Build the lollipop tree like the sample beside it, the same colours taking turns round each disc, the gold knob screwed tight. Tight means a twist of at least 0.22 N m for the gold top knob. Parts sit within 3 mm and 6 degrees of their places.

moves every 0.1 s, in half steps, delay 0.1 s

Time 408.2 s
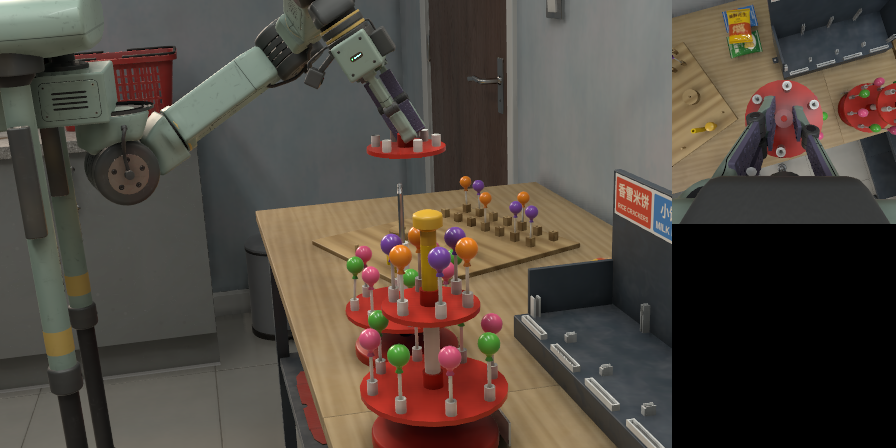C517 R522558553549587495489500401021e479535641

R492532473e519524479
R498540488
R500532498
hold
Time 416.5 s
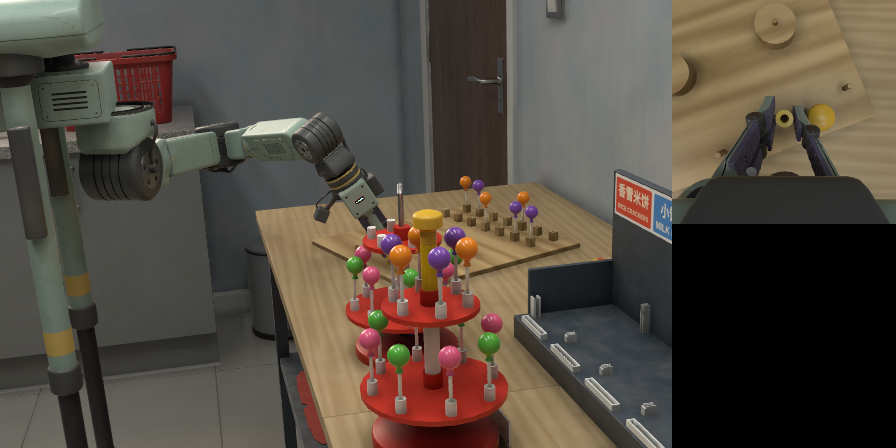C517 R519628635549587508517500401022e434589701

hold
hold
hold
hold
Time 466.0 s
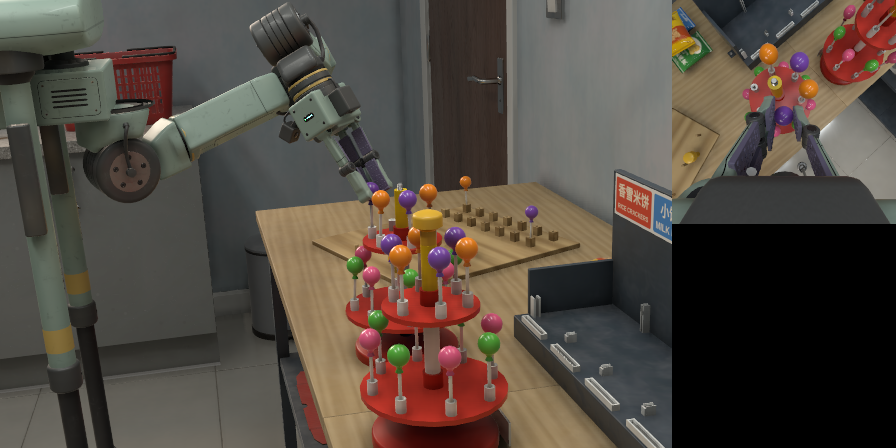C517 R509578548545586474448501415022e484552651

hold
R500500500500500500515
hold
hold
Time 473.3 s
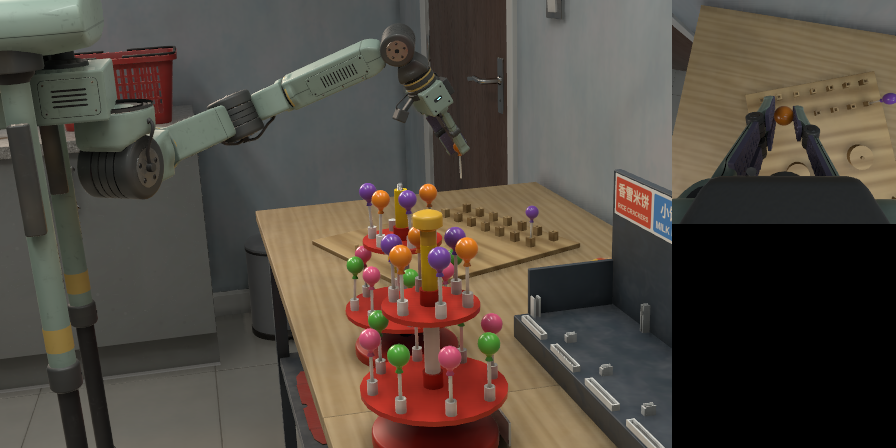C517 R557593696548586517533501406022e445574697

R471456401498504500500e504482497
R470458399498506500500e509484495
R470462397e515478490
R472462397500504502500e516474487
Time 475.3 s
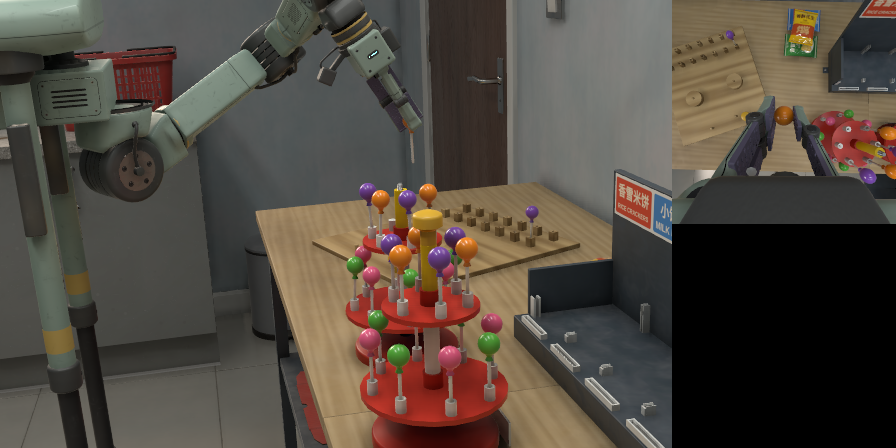C517 R526561587549586510519500402022e470539665

R469492393500506500500
R469500393500506500500
R471514403
R475530417498504500500
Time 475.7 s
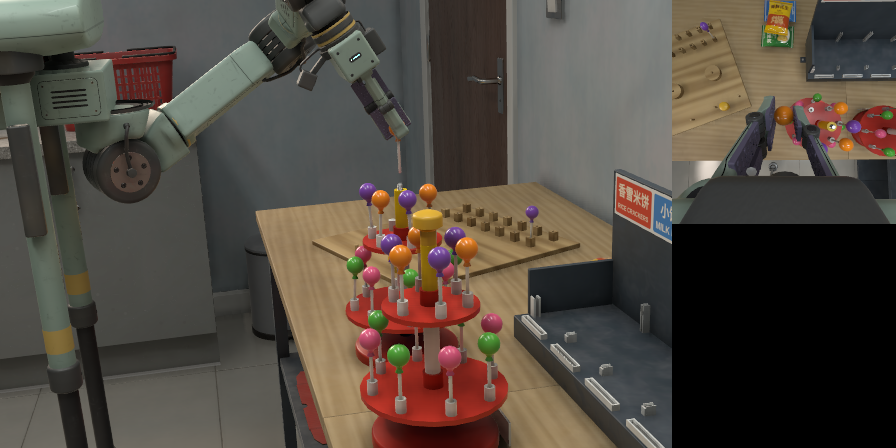C517 R520560568549587509517500401022e476533648

R483540444
R492544473
R499534494
hold
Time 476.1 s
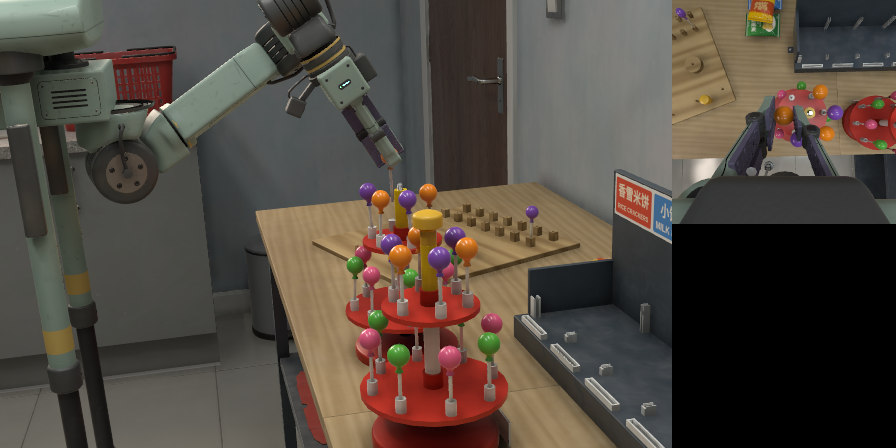C517 R516568555550587507515500401022e479533638

hold
hold
hold
R500510502504500501500
R500520502507500503500
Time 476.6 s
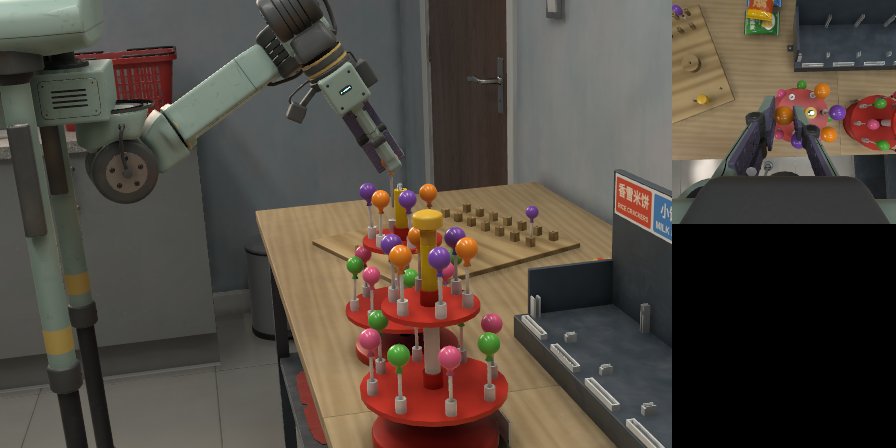C517 R516569555549587507515500401022e480534639

R500528500507500503500
R500532500505500503500e512516496
R500530500
R500526500
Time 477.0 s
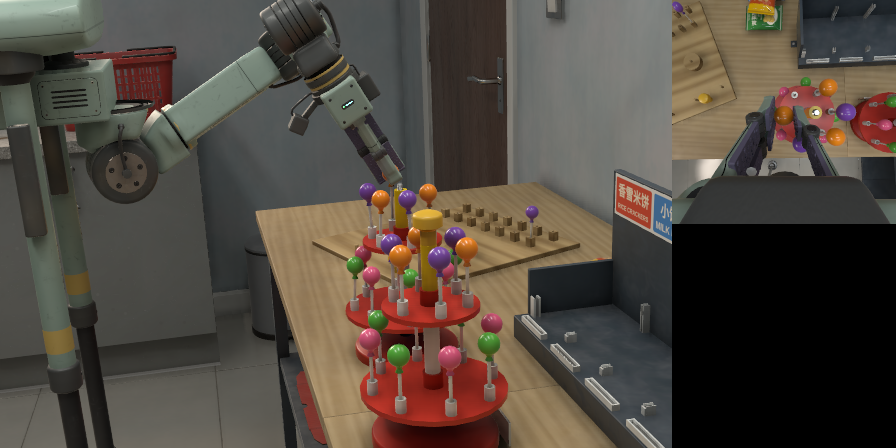C517 R516573555548587510515504401022e481536638

R500516500
hold
hold
hold
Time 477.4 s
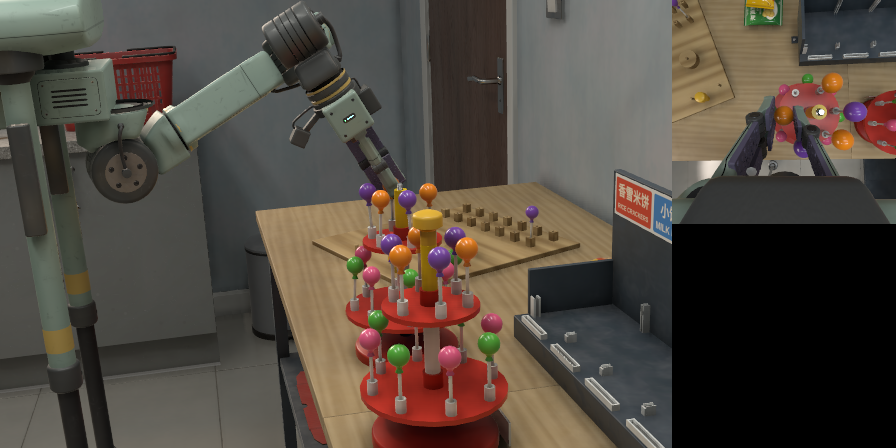C517 R516578555547587511515504401022e482538638

R500500500500500500512
hold
hold
hold
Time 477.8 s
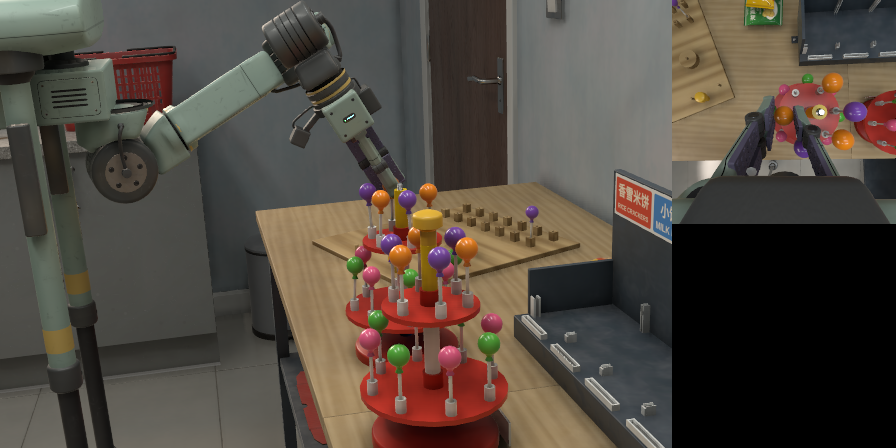C517 R516578555547587511515504401026e482538638

hold
hold
R500488500
R500470500
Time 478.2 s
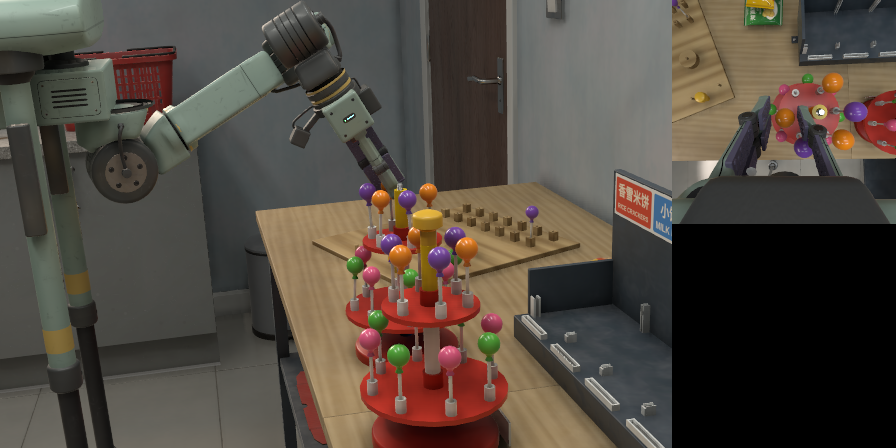C517 R516578555547587511515504401034e482538638

R505458507
R513456520500502500500
R531468542
R548482565498504500500
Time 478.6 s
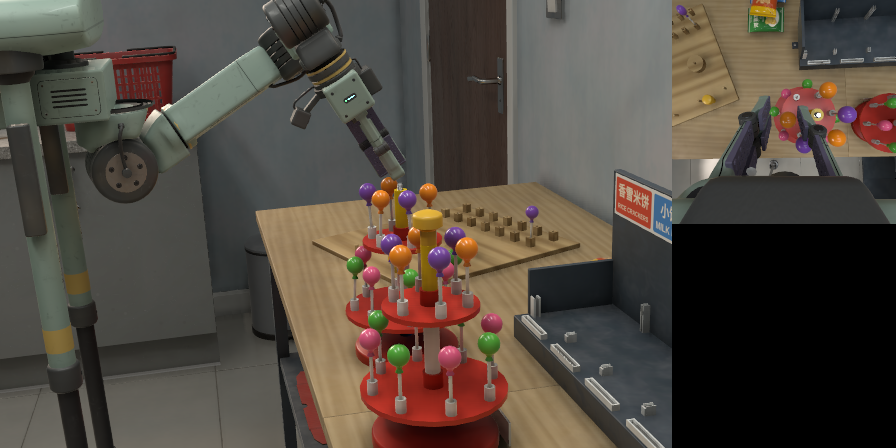C517 R518570557547587511514504401034e480535639

R561494582
R564502589500504498500
R564508589500504498500
R564512587500504498500
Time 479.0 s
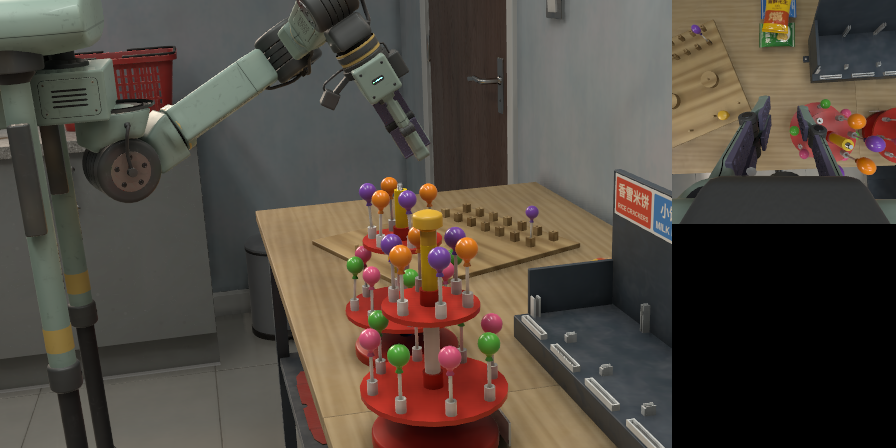C517 R529568573548587509512503401034e477538652

R564514585500504498500e486538557
R564518587500504500500
R564520587498504500500
R564520587498504498500
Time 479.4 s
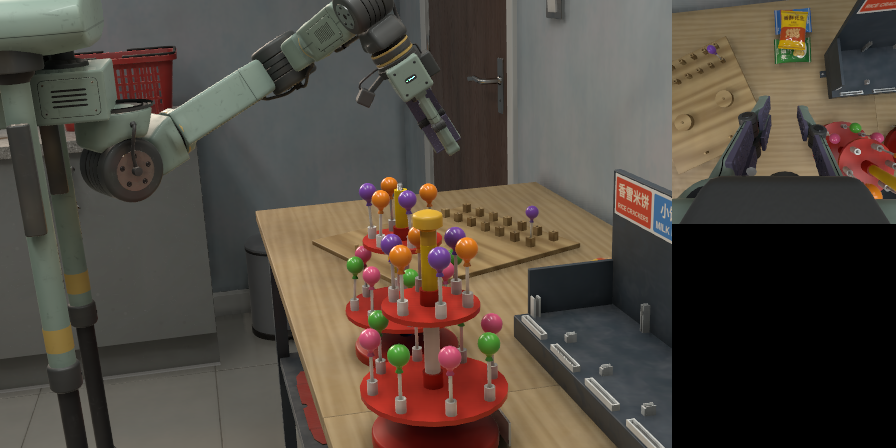C517 R542571591548587506508503400034e474546664

R562524586500504498500
R561526584500504498500
R562526586500504498500
R561528584500504498500
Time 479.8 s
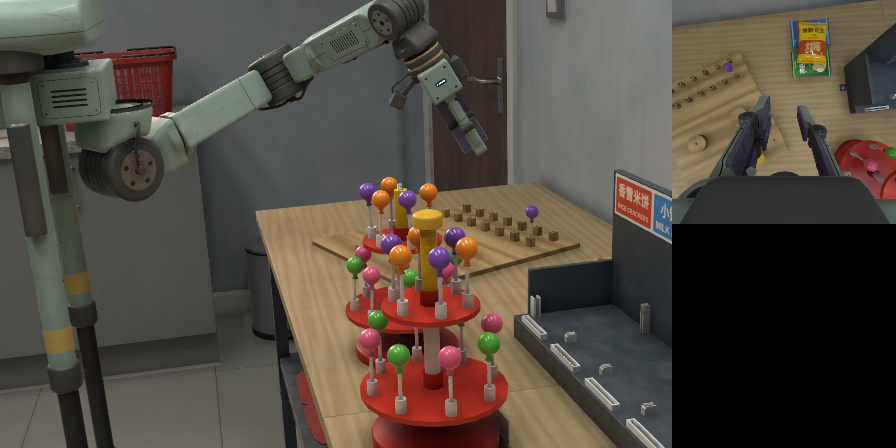C517 R556576609549587504505502400034e471552672

R562532586500504498500
R561534582500504498500
R559536580498504498500
R557542580498504498500
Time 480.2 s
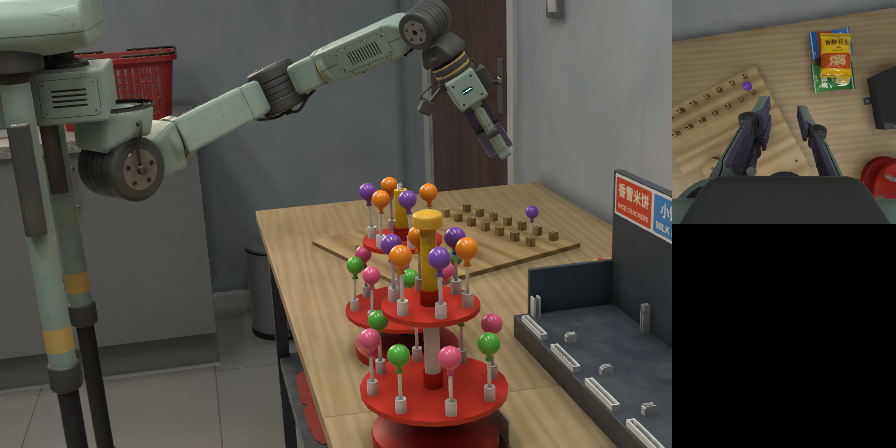C517 R569583627549587502502501400034e469558676

R557548578500504498500
R556554574500504498500e512538498
R546562560e512544498
R533570544500502500500
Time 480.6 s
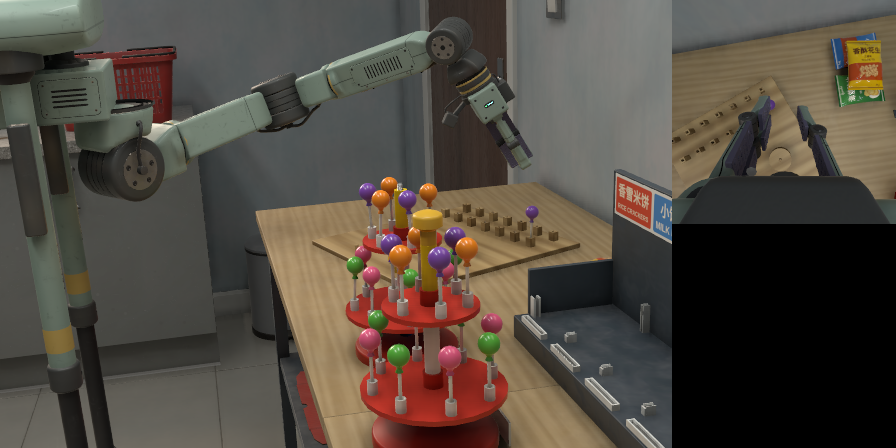C517 R579591642550587500499500400034e470566677

R518564524
R507552509
R500534500
R500514498
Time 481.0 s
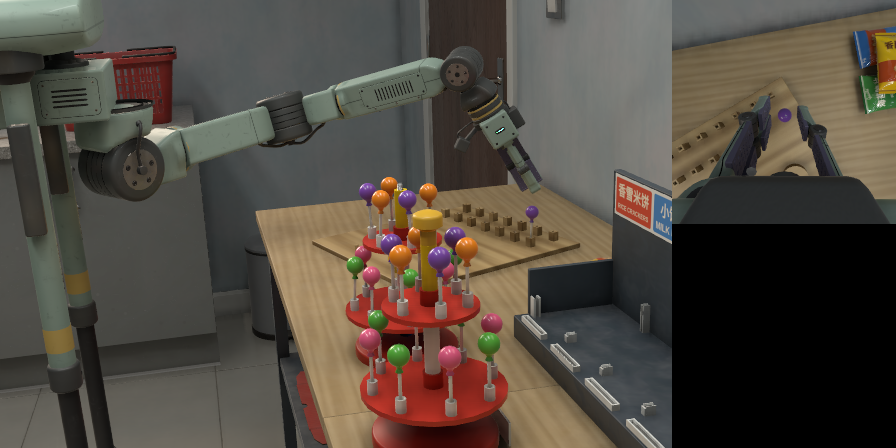C517 R585606650549587499498500400034e471573677

hold
hold
hold
R500500500500500500503
hold
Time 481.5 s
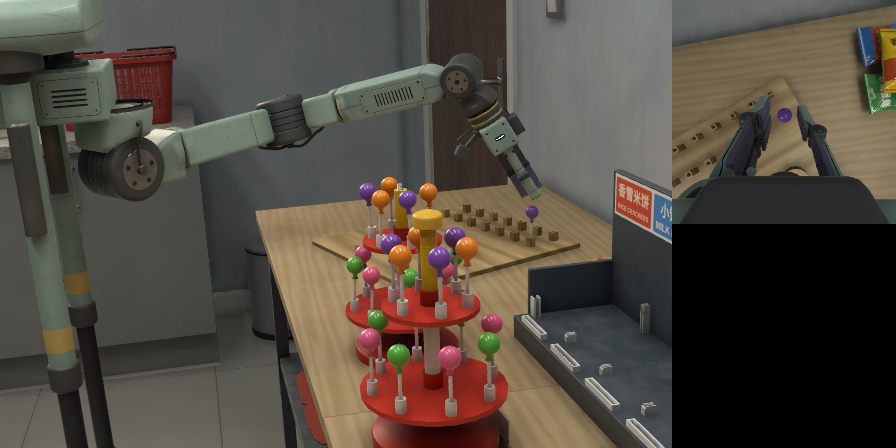C517 R585607650550587499498500400034e471574678

R500502500
R502514498
R502526498500500498500
R502538498
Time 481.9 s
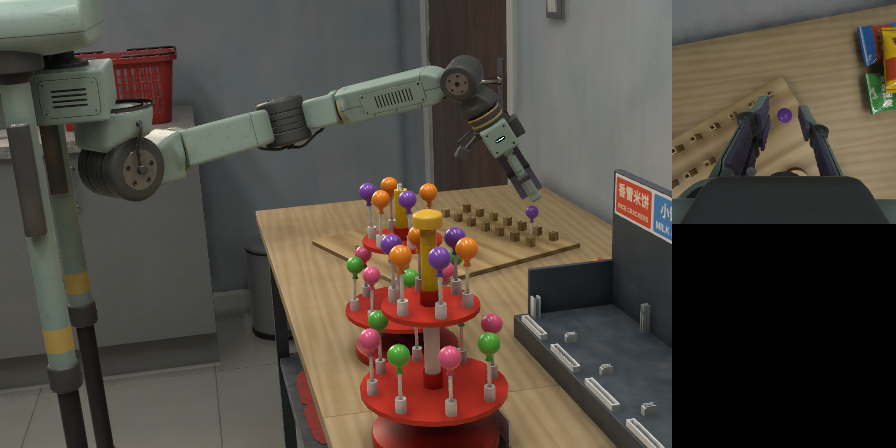C517 R586609650550587499498500400037e471575678

R502540500
R500536500
R500528500
R500516500
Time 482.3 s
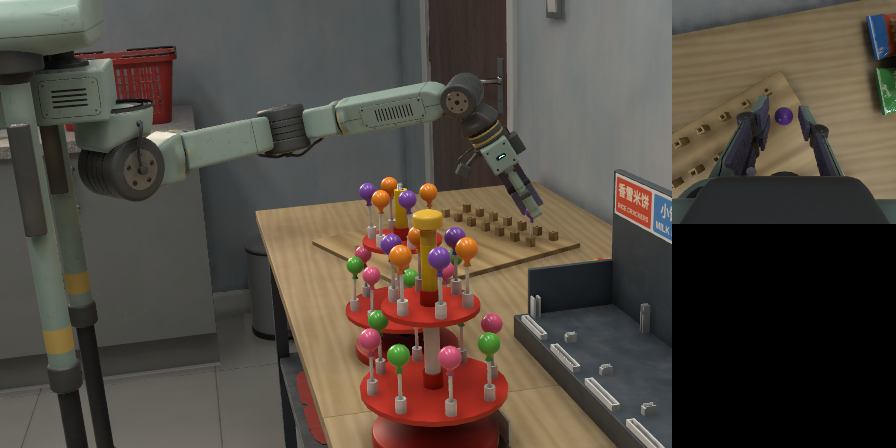C517 R586617649550586499498500400037e470579678

hold
hold
R500500500500500500481
hold
hold
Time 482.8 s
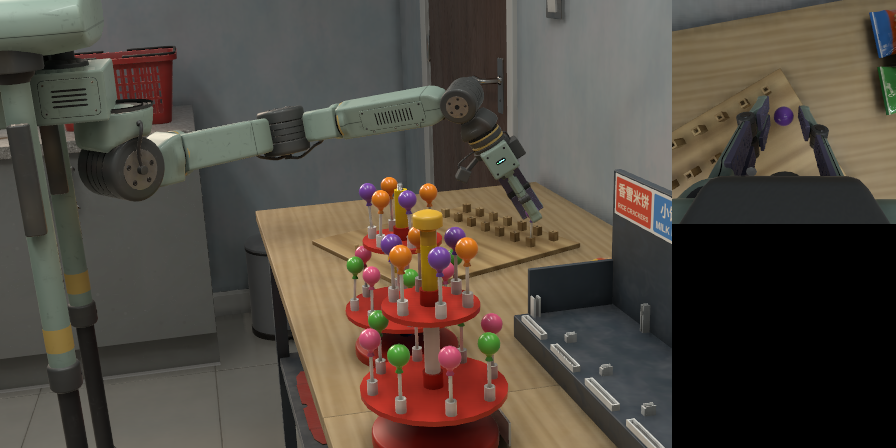C517 R586618649550586499498500400036e470580679

hold
hold
hold
R500496500500500500495
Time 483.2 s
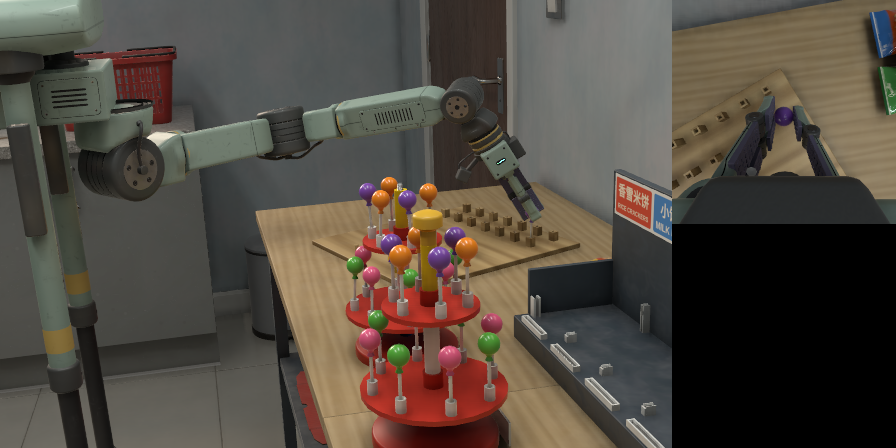C517 R586618649550586499498500400023e470580679

R500478500
R498456498
R492434489500502500500
R486422476500506500500
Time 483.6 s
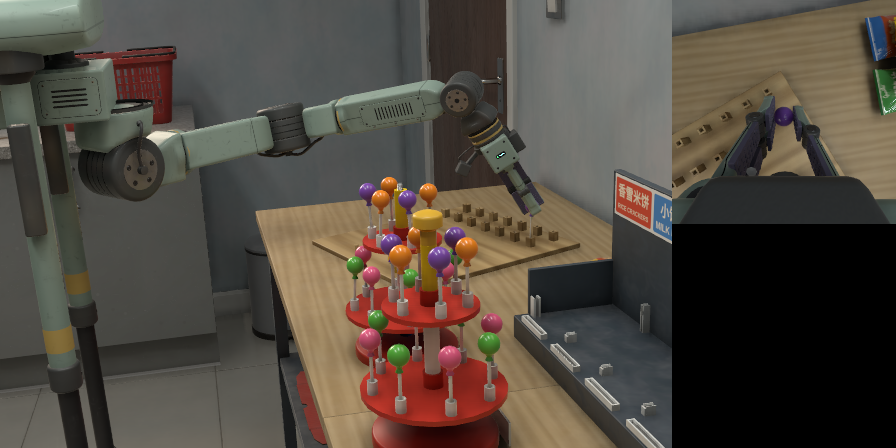C517 R586614649550586499498500400022e470577678

R473420456500512502500
R462422435500516502500e498468498
R454432422500518500500
R451438416500520500500
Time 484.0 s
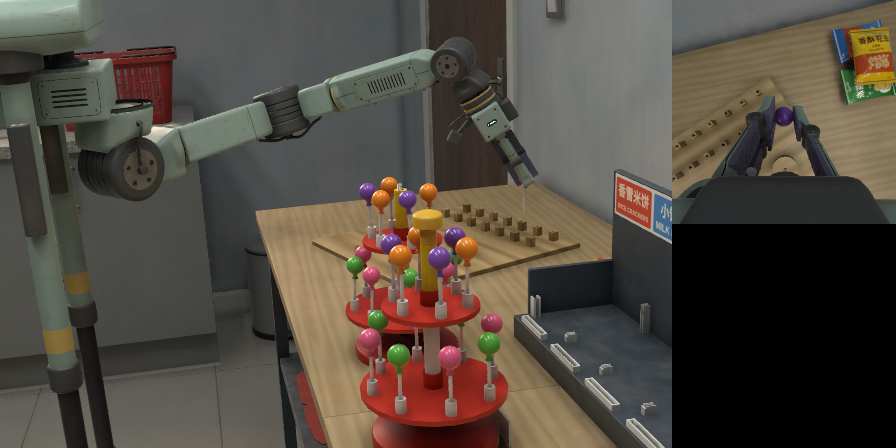C517 R580597641550587495491500400022e470569678

R448444415500522500500
R446446409500524500500
R446452409500524502500
R446454409498522502500
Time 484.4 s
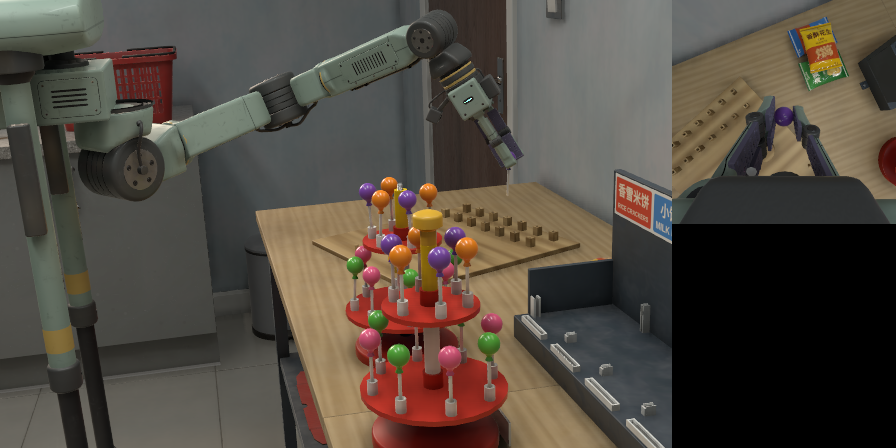C517 R569585622549586488475501403022e469564678

R445456407498522500500
R443460408500524500500
R443462408500524502500
R445464407498524502500e520486471
